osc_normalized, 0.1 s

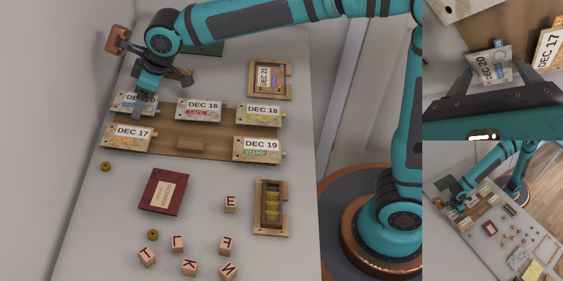R 659 -341 31, 29 -14 -95, 45 89 0, 89. Camera 795 606 906, -22 -64 -73, -95 30 2

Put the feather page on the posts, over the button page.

[0.000, 0.000, 0.000, 0.000, 0.000, 0.000, -0.26]
